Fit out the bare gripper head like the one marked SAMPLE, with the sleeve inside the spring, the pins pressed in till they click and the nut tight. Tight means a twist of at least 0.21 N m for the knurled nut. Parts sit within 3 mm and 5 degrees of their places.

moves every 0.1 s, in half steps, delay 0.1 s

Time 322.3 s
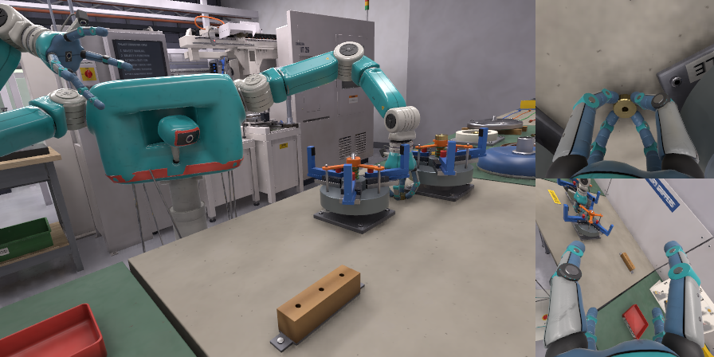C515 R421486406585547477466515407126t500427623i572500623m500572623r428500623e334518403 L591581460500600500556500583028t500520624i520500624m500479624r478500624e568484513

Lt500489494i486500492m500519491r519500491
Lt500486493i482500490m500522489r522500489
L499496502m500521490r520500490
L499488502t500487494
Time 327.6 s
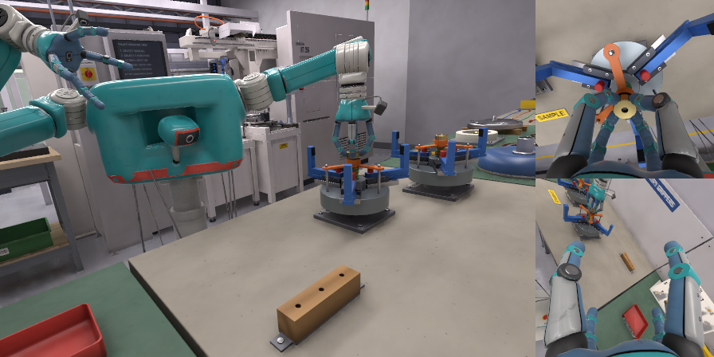C515 R421486406585547477466515407126t500427623i572500623m500572623r428500623e334518403 L550542435501600500458500409024t500518623i518500623m500481623r481500623e568480504

L498500504502602501500m498527485
L498500504502602501500m498527484
L498500504500604500500m498527484
L498500504500604500500m498527484
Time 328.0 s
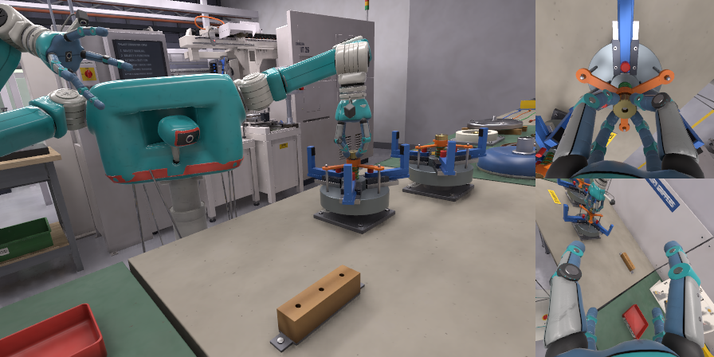C515 R421486406585547477466515407126t500427623i572500623m500572623r428500623e334518403 L550542435501600500410501457024t500518623i518500623m500481623r481500623e567480504

L498500504502602501500m498527484
L499500502502602501500m498527484
L499500502500604500500m498527484
L501500503500604500500m498527484e498494499
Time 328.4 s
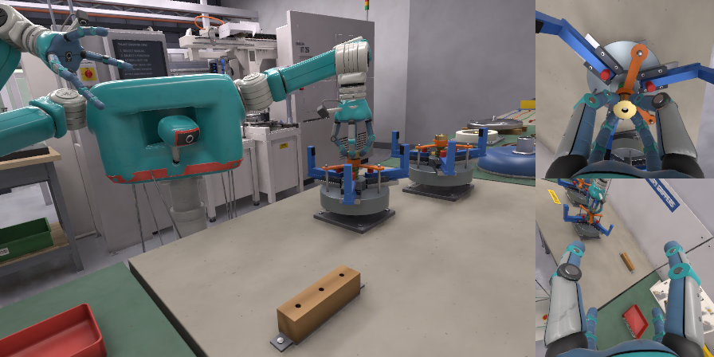C515 R421486406585547477466515407126t500427623i572500623m500572623r428500623e334518403 L550542435501600501405500532024t500518623i518500622m500481623r481500623e568481504

L501500503502602501500m498527484r526500485
L499500502502602501500m498527484
L501500503500602500500m498527484
L501500503500596500500m498527484
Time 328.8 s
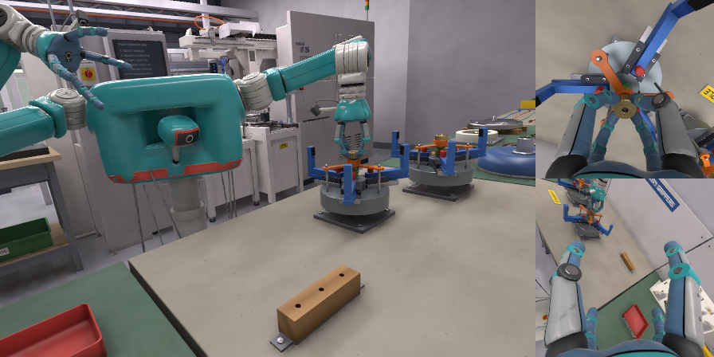C515 R421486406585547477466515407126t500427623i572500623m500572623r428500623e334518403 L550542435501600501465500594024t500518623i518500622m500481623r481500623e567480504

L499500502500558500500m498527484
L499500502500522500500m498527484
Lm498527484
Lm498527484
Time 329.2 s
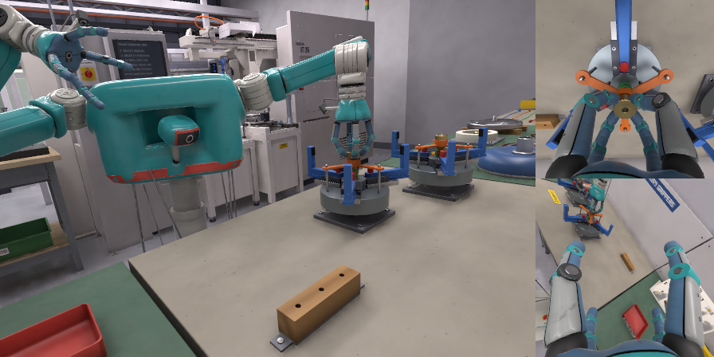C515 R421486406585547477466515407126t500427623i572500623m500572623r428500623e334518403 L550542435501600500511500599024t500518623i518500622m500481623r481500623e568480504

L499498502500500500500m498527484
Lm498527484
Lm498527484
Lm498527484
Lm498527484
L499496502m498527484
Lm498527484
Lm498527484
Lt500483491i477500487m498526485r525500486
L499498502500498500500t500492497i488500495m499513495r513500495
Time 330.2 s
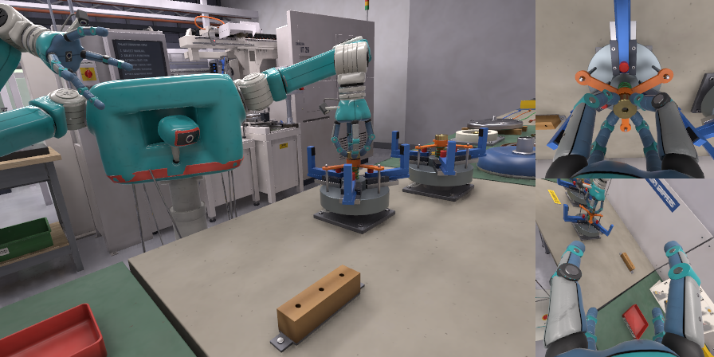C515 R421486406585547477466515407126t500427623i572500623m500572623r428500623e334518403 L550542435501600500511500599024t500518623i518500622m500481623r481500623e568480504

L499500502500496500500t500501500i500500501m500500501r500500501
L499500502502494501500t500502500i502500500m500499500r499500500
L501500503502494501500t500503499i503500499m500497499r498500499
L502502501500468500500t500503500i504500499m500497499r497500499
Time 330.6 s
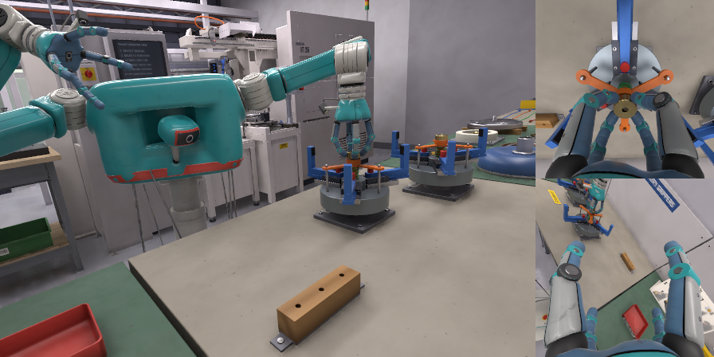C515 R421486406585547477466515407126t500427623i572500623m500572623r428500623e334518403 L550542435501600501508499600028t500521623i520500623m500479624r478500624e568480504

L499500502498428499500t500505500i505500500m500494499r495500499
L499496502498404499500i505500501m500495500
L500496500500398500500m500497500r497500500
L500498500500398500500
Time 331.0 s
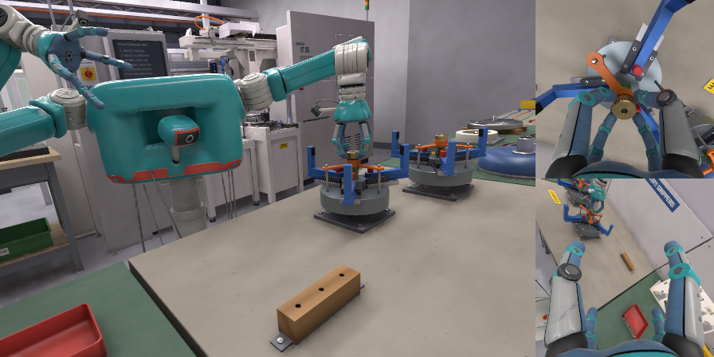C515 R421486406585547477466515407126t500427623i572500623m500572623r428500623e334518403 L550542435501600500463500593037t500525623i524500623m500475623r475500623e568480504

L499498502498398499500
L499496502498396499500
L501496503500396500500
L499498502500396500500
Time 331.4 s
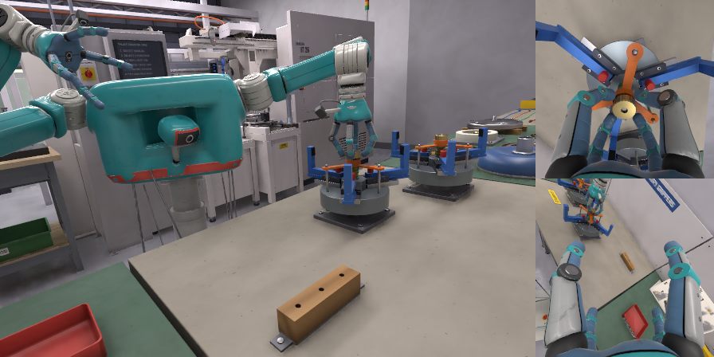C515 R421486406585547477466515407126t500427623i572500623m500572623r428500623e334518403 L550542435501600500405501531039t500526623i526500623m500474623r474500623e568481504

L500498500498396499500
L500498500498398499500
L499498502500398500500e498492499
L499498502500396500500
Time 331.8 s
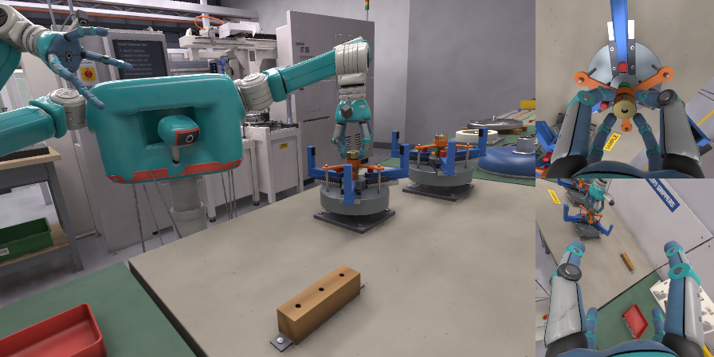C515 R421486406585547477466515407126t500427623i572500623m500572623r428500623e334518403 L550542435501600501411501455039t500526623i526500623m500474623r474500623e568481504

L499496502498396499500
L501498503498396499500
L501496503500398500500
L500496500500398500500
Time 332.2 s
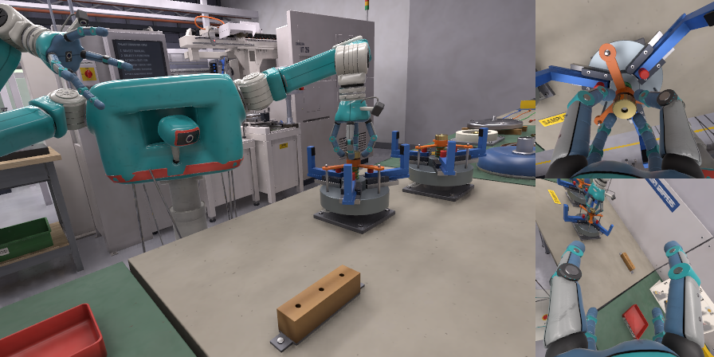C515 R421486406585547477466515407126t500427623i572500623m500572623r428500623e334518403 L550542435500600500470500405039t500526623i526500623m500474623r474500623e567480504

L498498499501396498500
L499498502501396498500
L499498502498398499500
L499498502498396499500
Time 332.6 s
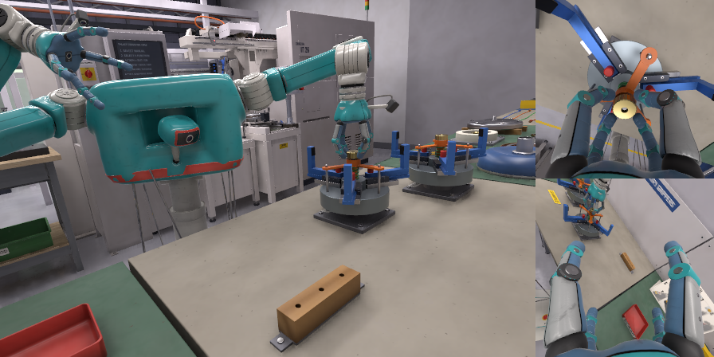C515 R421486406585547477466515407126t500427623i572500623m500572623r428500623e334518403 L550542435501600501545501411039t500526623i526500623m500474623r474500623e568480504

L499498502498396499500
L499498502500396500500
L499496502500396500500
L500496500500398500500
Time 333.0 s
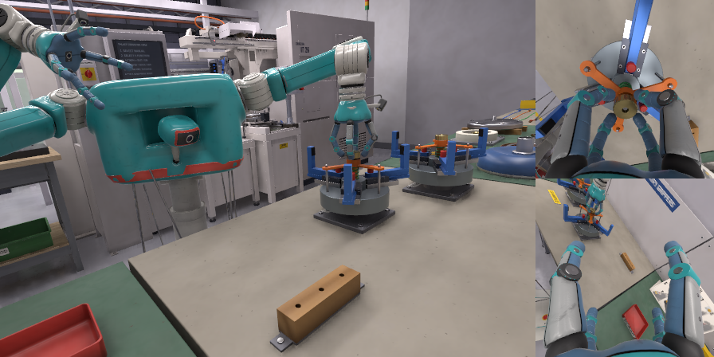C515 R421486406585547477466515407126t500427623i572500623m500572623r428500623e334518403 L550542435501600501595500469039t500526623i526500623m500474623r474500623e568480504

L500498500500398500500e498494499
L501498503498396499500
L499496502498396499500
L499498502500424500500
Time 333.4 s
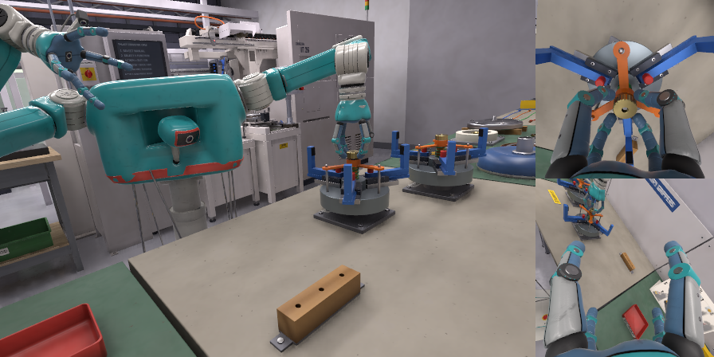C515 R421486406585547477466515407126t500427623i572500623m500572623r428500623e334518403 L550542435501600500589499546039t500526623i526500623m500474623r474500623e567479504

L500498500500466500500
hold
hold
Li499500500m500501500
L499498502500502500500t500496500i495500500m500505500r505500500
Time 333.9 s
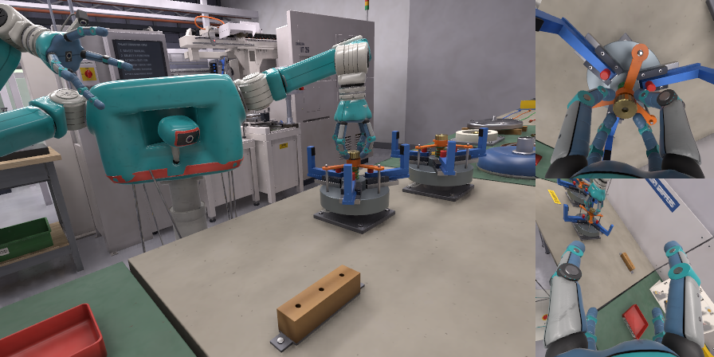C515 R421486406585547477466515407126t500427623i572500623m500572623r428500623e334518403 L550542435501600500575499566039t500526623i526500623m500474623r474500623e567480504

L499498502500504500500
L499498502500506500500t500496500i494500500m500505500
L501498503500512500500t500496500i494500500m500505500r505500500
L501498503500546500500t500496500i494500500m500505500r505500500
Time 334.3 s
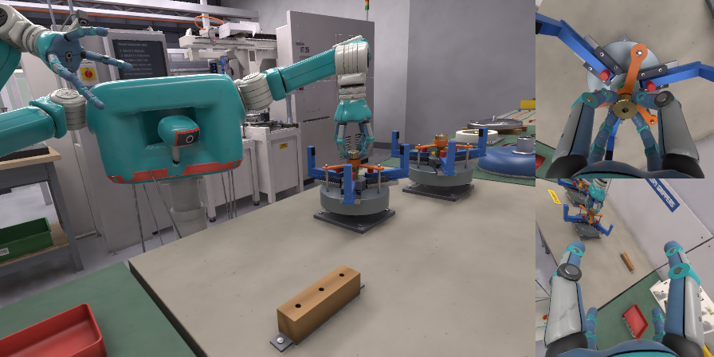C515 R421486406585547477466515407126t500427623i572500623m500572623r428500623e334518403 L550542435501600500578499563030t500522623i521500623m500479623r478500623e567480504

L499496502500584500500t500496500i499500500m500501500r501500500
L499498502500600500500t500495498i489500495m500510496r509500496
L499498502502602501500t500488494i480500489m500519490r519500490
L499498502502604501500t500483490i473500483m500527484r526500484
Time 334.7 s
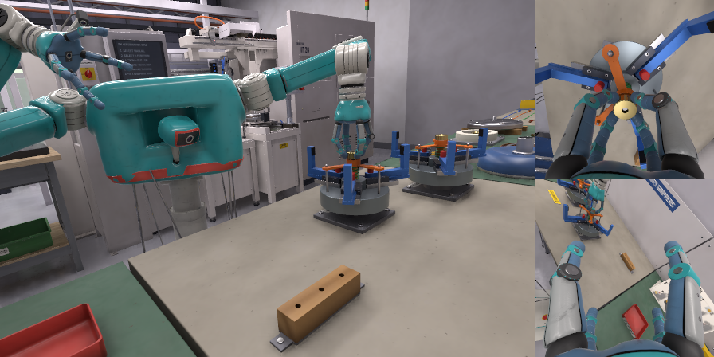C515 R421486406585547477466515407126t500427623i572500623m500572623r428500623e334518403 L550542435501600500600499507026t500520623i519500624m500480623r479500623e567480505

L500498500500604500500i474500484m500525485r525500485
L499496502500604500500i475500485r524500486
L499496502500604500500e498494499
L499496502500604500500
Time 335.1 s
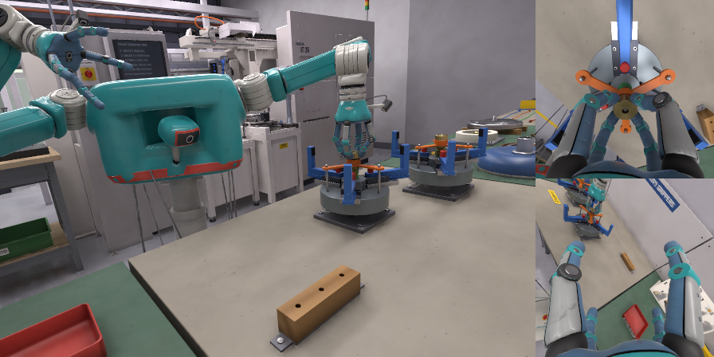C515 R421486406585547477466515407126t500427623i572500623m500572623r428500623e334518403 L550543435501600501575500434024t500519622i518500623m500481623r481500622e568481504

L497496501500604500500
L497496501499604502500
L497496501501602503500
L497496501500604500500
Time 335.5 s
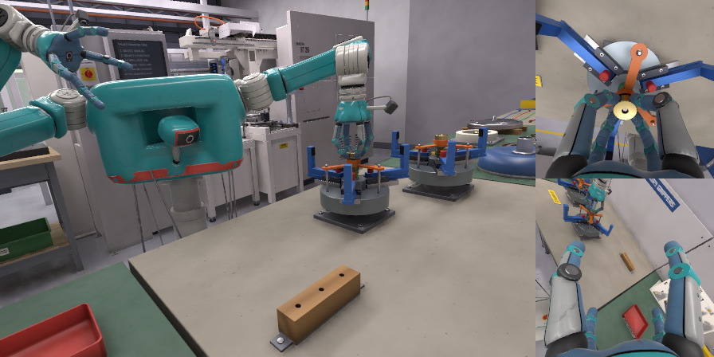C515 R421486406585547477466515407126t500427623i572500623m500572623r428500623e334518403 L550543435500600500507500400024t500519622i518500623m500481623r481500622e567480504

L497496501500604500500
L497496501500604500500
L497496501502604501500
L498496504502604501500
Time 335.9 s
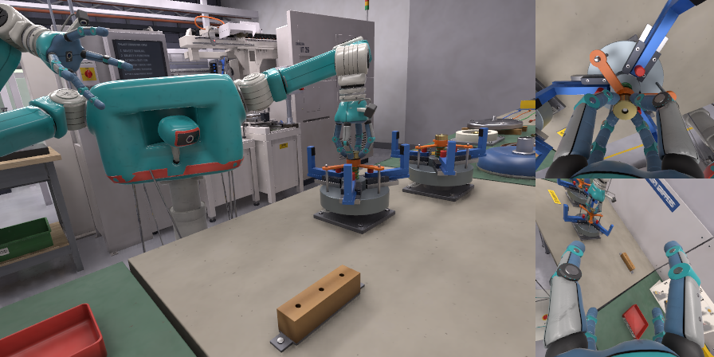C515 R421486406585547477466515407126t500427623i572500623m500572623r428500623e334518403 L550543435501600500434501425024t500519622i518500623m500481623r481500622e568480504

L498496504499602502500
L498496504500602500500
L498496504502604501500e499494497
L498496504502604501500
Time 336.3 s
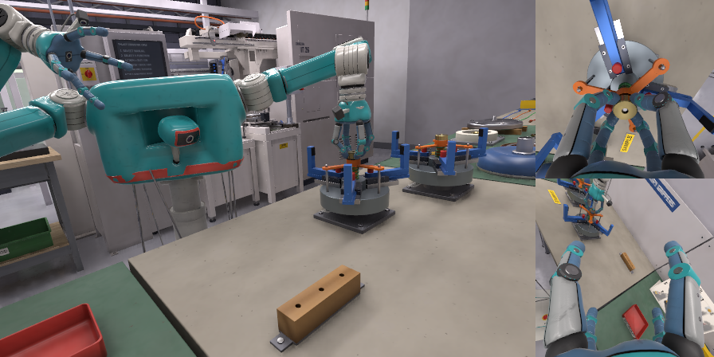C515 R421486406585547477466515407126t500427623i572500623m500572623r428500623e334518403 L550543435501600500400501493024t500519622i518500623m500481623r481500622e568481504

L498496504500604500500
L498496504500604500500
L498496504502602501500
L499496502502602501500
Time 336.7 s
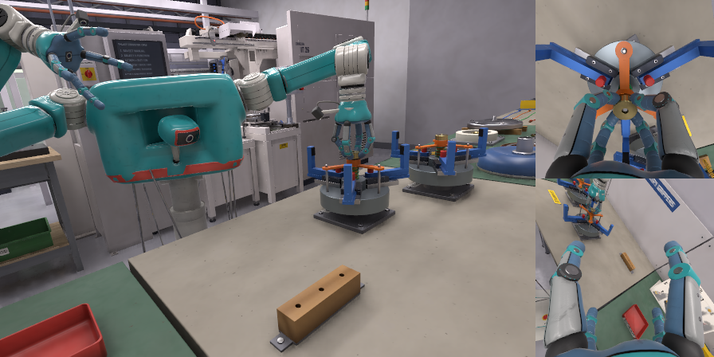C515 R421487406585547477466515407126t500427623i572500623m500572623r428500623e334518403 L550543435501600500425500566024t500519622i518500623m500481623r481500622e568480504

L499496502500604500500
L498496504500604500500
L499496502501596498500
L499496502501560498500
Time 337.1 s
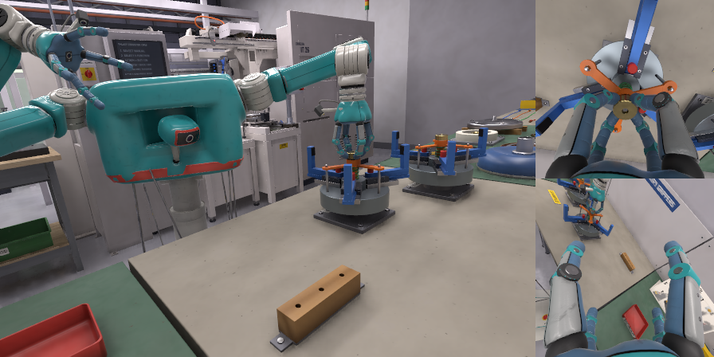C515 R421486406585547477466515407126t500427623i572500623m500572623r428500623e334518403 L550543435500600500493500600024t500519622i518500623m500481623r481500622e568481504

L501496503500522500500
hold
hold
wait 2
L499496502500498500500t500492497i487500494m500513494r513500495
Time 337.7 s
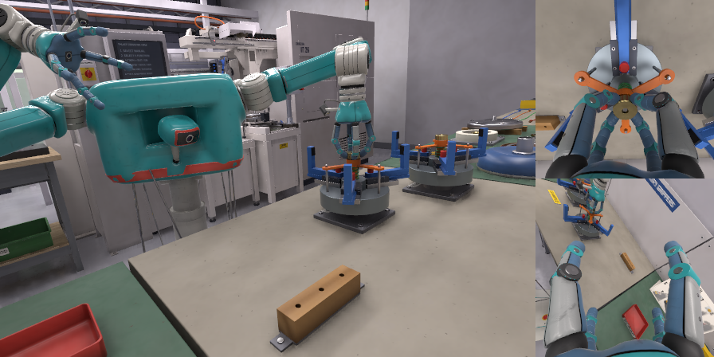C515 R421486406585547477466515407126t500427623i572500623m500572623r428500623e334518403 L550543435500600500511500599024t500519622i518500623m500481623r481500622e568481504

L499496502500496500500t500501500i499500500m500501500r501500500
L499496502500494500500t500502500i501500500m500499500r499500500
L499496502500488500500t500502500i502500500m500498500r498500500
L501498503500454500500t500503499i503500499m500497499r497500499
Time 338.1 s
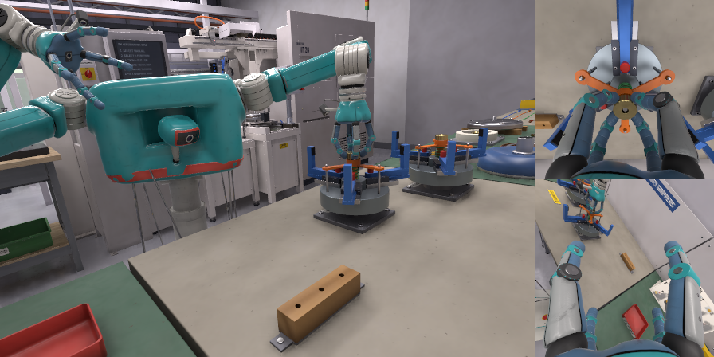C515 R421486406585547477466515407126t500427623i572500623m500572623r428500623e334518403 L550543435500600500508500600028t500521623i520500623m500480623r479500623e568481504

L501498503500416500500t500503500i503500500m500497500r497500500
L499498502500398500500t500502500i503500500m500497500r498500500
L499498502500398500500i504500500m500497500e498494499
L499498502501398498500t500501500r499500500
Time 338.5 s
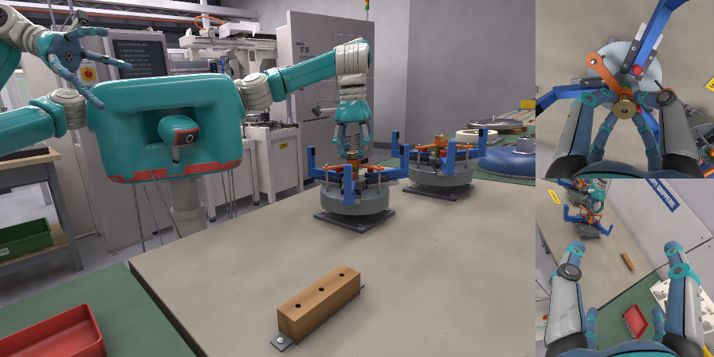C515 R421486406585547477466515407126t500427623i572500623m500572623r428500623e334518403 L550543435500600500465500594033t500524622i522500623m500477623r476500623e568481504

L500496500499396497500t500502500m500498500r498500500
L499498502498396499500
L499498502498396499500
L499496502498396499500t500501500
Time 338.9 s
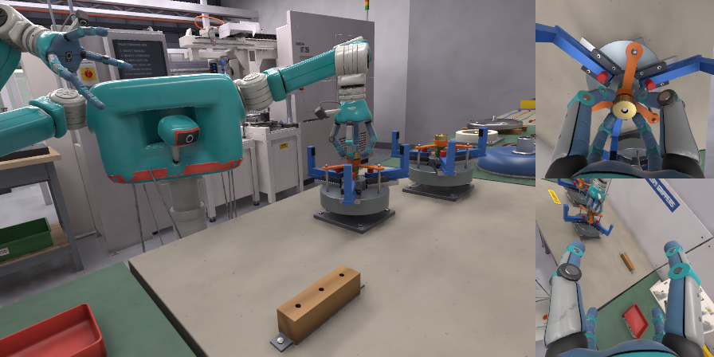C515 R421486406585547477466515407126t500427623i572500623m500572623r428500623e334518403 L550543435501600501406501533037t500525622i526500623m500475623r475500623e568480504

L499496502500398500500t500501500
L499498502500398500500t500500501
L500498500498396499500
L500498500498398499500
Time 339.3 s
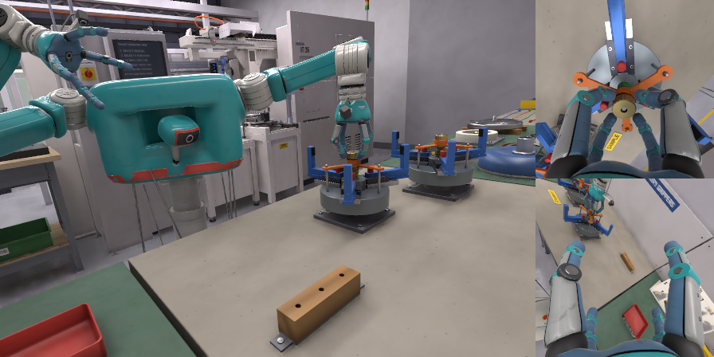C515 R421486406585547477466515407126t500427623i572500623m500572623r428500623e334518403 L550543435501600501410501456039t500526623i526500623m500474623r474500623e568481504

L499498502500398500500e498494499
L499498502500396500500
L500496500498396499500
L501498503498398499500
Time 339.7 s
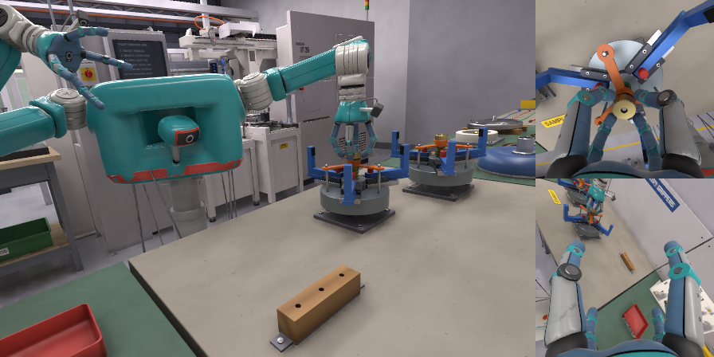C515 R421486406585547477466515407126t500427623i572500623m500572623r428500623e334518403 L550543435500600501467501406038t500526623i526500623m500474623r474500623e567480504

L501498503498396499500
L499496502500396500500
L499496502500396500500
L500498500500396500500
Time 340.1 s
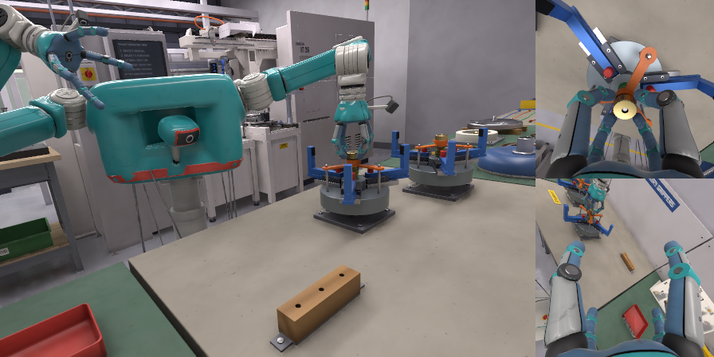C515 R421486406585547477466515407126t500427623i572500623m500572623r428500623e334518403 L550543435500600500543500410038t500526623i526500623m500474623r474500623e568480504

L499498502500398500500
L499498502500398500500
L499498502501398498500
L500498500501396498500e499494497
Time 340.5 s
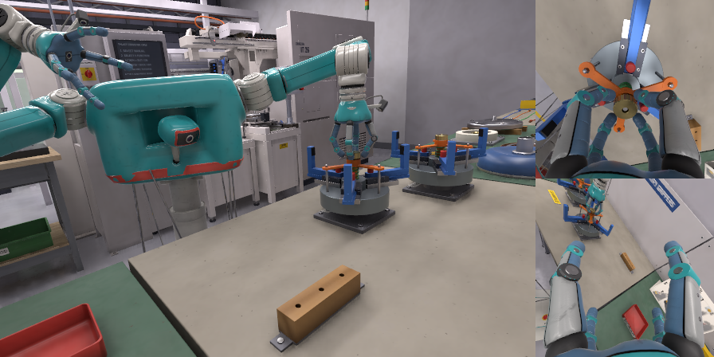C515 R421486406585547477466515407126t500427623i572500623m500572623r428500623e334518403 L550543435500600500594500467038t500526623i526500623m500474623r474500623e568480504

L500496500498396499500
L499496502498396499500
L500498504500404500500
L499498502500440500500
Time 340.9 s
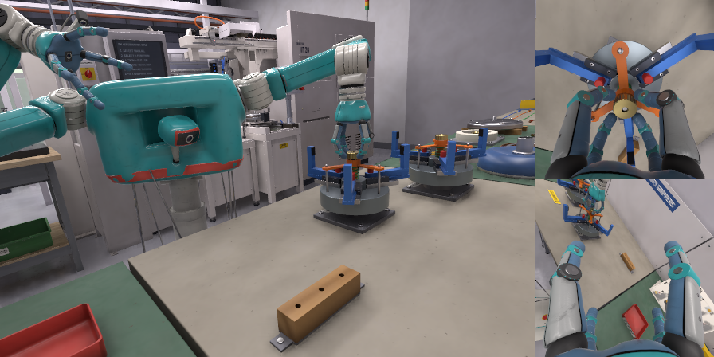C515 R421486406585547477466515407126t500427623i572500623m500572623r428500623e334518403 L550543435501600500590499544038t500526623i526500623m500474623r474500623e567480504

hold
hold
hold
L500498500500502500500t500495500i496500500m500504500r504500500
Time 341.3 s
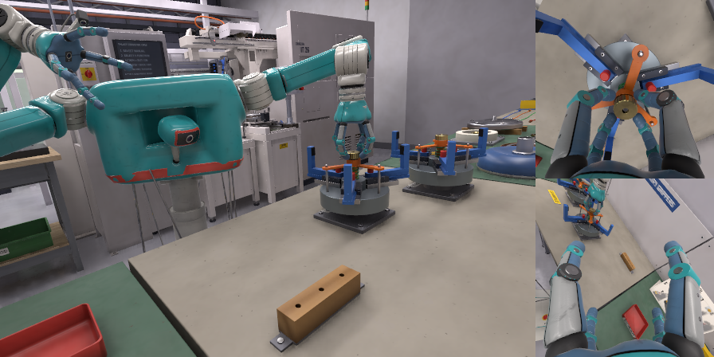C515 R421486406585547477466515407126t500427623i572500623m500572623r428500623e334518403 L550543435501600501575499566038t500526623i526500623m500474623r474500623e567480504

L500498500500504500500
L501496503500506500500t500494499i496500500m500504500
L501496503500512500500t500494500i496500500m500504500r504500500
L499498502500546500500t500495500i496500500m500504500r504500500
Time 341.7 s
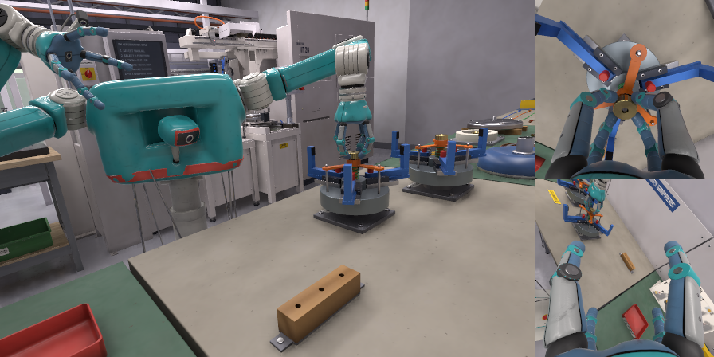C515 R421486406585547477466515407126t500427623i572500623m500572623r428500623e334518403 L550543435501600501578499563029t500521623i522500623m500478623r478500623e567480504

L500498500500584500500t500501500i496500500m500499500r504500500
L497498501500600500500t500497499i499500500m500502500r501500500
L497498501500602500500t500490495i489500495m500512495r511500495
L499498502502604501500t500483492i480500490m500521490r520500490
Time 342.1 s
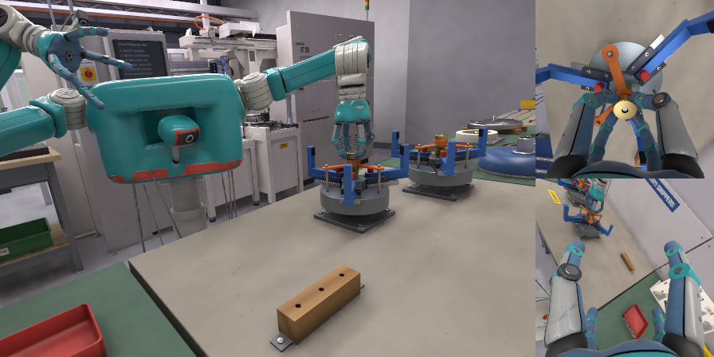C515 R421486406585547477466515407126t500427623i572500623m500572623r428500623e334518403 L550543435501600500600499506028t500520624i520500623m500479623r479500623e567480504

L499498502502604501500t500480489i475500485m500525485r525500485
L497498501499604502500i476500486
L497498501499604502500m500524487r524500487e498494499
L497496501500604500500r523500487
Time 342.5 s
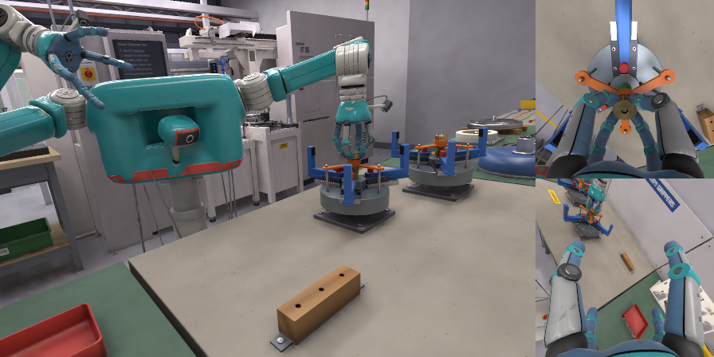C515 R421486406585547477466515407126t500427623i572500623m500572623r428500623e334518403 L550543435500600500575500434024t500518623i518500622m500481622r481500622e568481504

L497496501500604500500i477500487
L497496503502604501500
L498496504502604501500
L498496504500602500500
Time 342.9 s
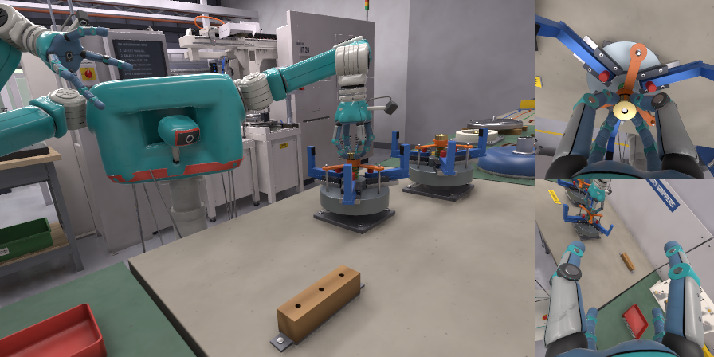C515 R421486406585547477466515407126t500427623i572500623m500572623r428500623e334518403 L550543435501600501506501400024t500518623i519500622m500481622r481500622e568480504

L498496504500602500500
L498496504502604501500
L498496504502604501500
L498498504502602501500
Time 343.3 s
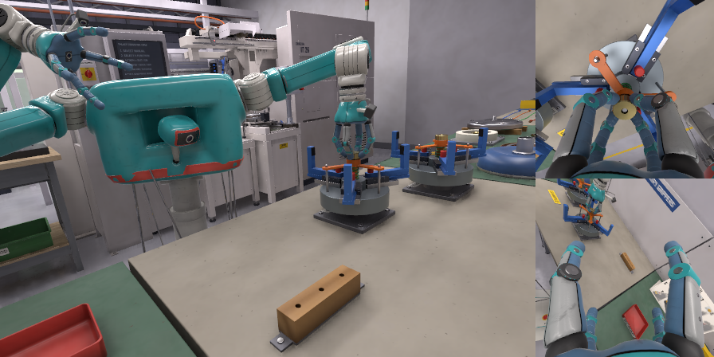C515 R421487406585547477466515407126t500427623i572500623m500572623r428500623e334518403 L550543435501600501433501425024t500518623i519500622m500481623r481500622e568480504

L498498504500602500500
L498496504500604500500
L500496504502604501500e498494499
L501498503502604501500
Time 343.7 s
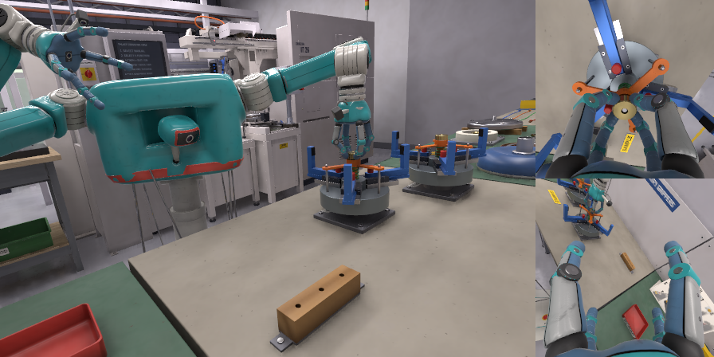C515 R421486406585547477466515407126t500427623i572500623m500572623r428500623e334518403 L550543435501600500400501494024t500518623i519500622m500480623r481500622e568481504

L501498503500602500500
L501496503500602500500
L501496503502604501500
L499498502502604501500
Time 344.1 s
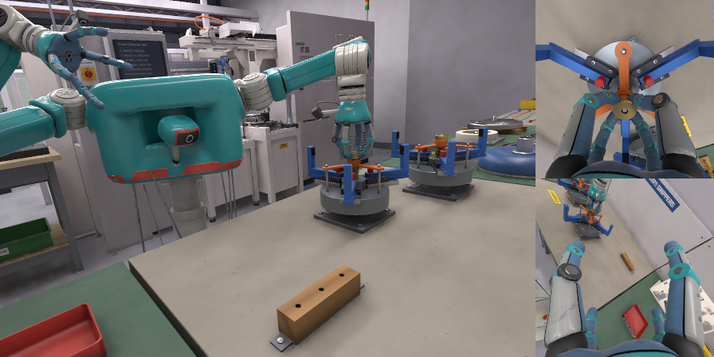C515 R421486406585547477466515407126t500427623i572500623m500572623r428500623e334518403 L550543435500600500425500566024t500518623i519500622m500481623r481500622e568480504

L499498502500604500500
L499496502500602500500
L499496502500596500500
L499498502500560500500
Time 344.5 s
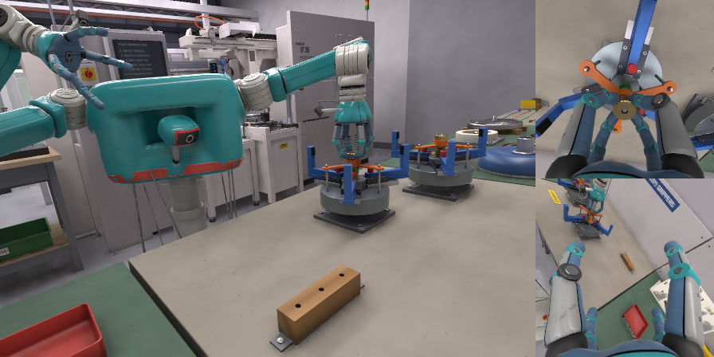C515 R421486406585547477466515407126t500427623i572500623m500572623r428500623e334518403 L550543435500600501493499600024t500518623i518500622m500481623r481500622e568481504

hold
L500496500500504500500
hold
hold
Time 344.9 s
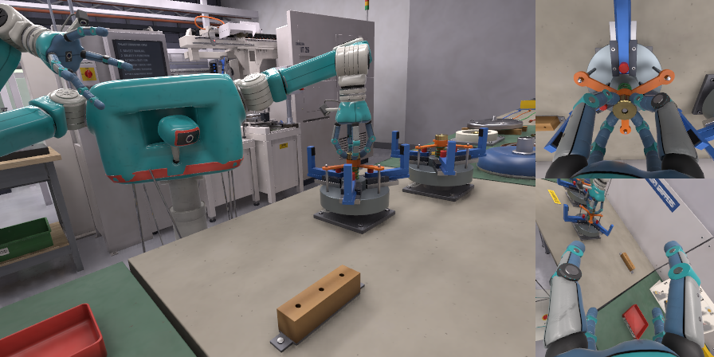C515 R421486406585547477466515407126t500427623i572500623m500572623r428500623e334518403 L550543435500600501511499599024t500518623i518500622m500481623r481500622e568481504

L499498502501498498500t500486493i482501491m500519491r518501491
L499498502501494498500t500495498i494500497m500507497r507500497
L499496502500494500500t500501500i501500500m500499500r499500500
L499498502500488500500t500502500i502500500m500498500r498500500
L499498502498454499500t500503500i503500500m500497500r497500500
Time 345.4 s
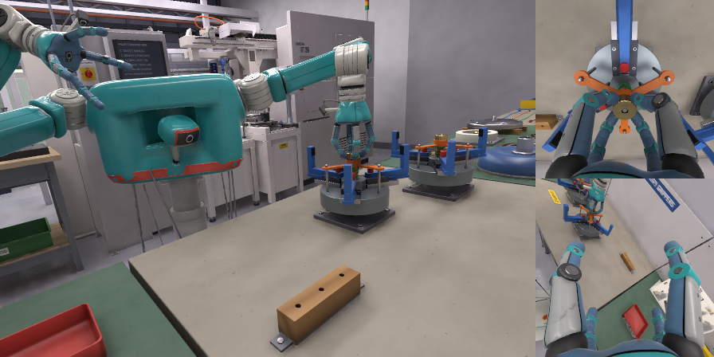C515 R421486406585547477466515407126t500427623i572500623m500572623r428500623e334518403 L550543435501600501508499600027t500519623i520500623m500479623r479500623e568481504

L499498502498416499500t500504500i504500500m500496500r496500500
L500498500500400500500t500505500i505500500m500495500r495500500
L500498500500398500500m500497500r497500500e499496497
L501498503498398499500
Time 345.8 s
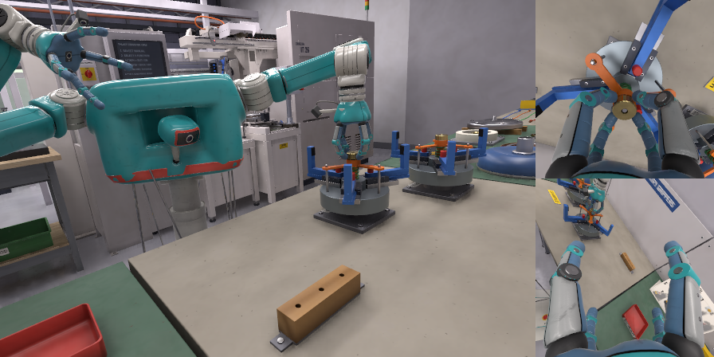C515 R421486406585547477466515407126t500427623i572500623m500572623r428500623e334518403 L550543435501600501456500590035t500524623i523500623m500476623r476500623e568481504

L499496502498396499500
L499496502500396500500
L499498502500396500500
L499498502498398499500
